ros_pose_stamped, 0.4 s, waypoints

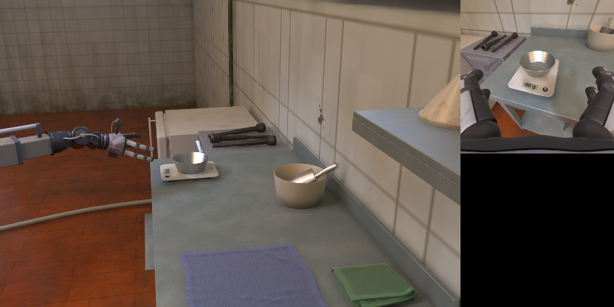R 396 -790 139, 28 -91 -30, -96 -29 0, 126, tips 18 -91 136, 18 91 135, -18 91 136, -18 -91 136. Camera -1335 -818 713, 93 -15 -33, -17 -99 -1
pose: {position: {x: 0.3963, y: -0.7902, z: 0.1395}, orientation: {x: 0.647, y: -0.480, z: 0.477, w: 0.352}}
gripper: {position: 0.1261}
thumb: {thumb_x: 0.0185, thumb_y: -0.0908, thumb_z: 0.1359}
index: {index_x: 0.0184, index_y: 0.0914, index_z: 0.1352}
middle: {middle_x: -0.0184, middle_y: 0.0910, middle_z: 0.1355}
ring: {ring_x: -0.0184, ring_y: -0.0911, ring_z: 0.1357}

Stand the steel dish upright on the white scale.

finished: true
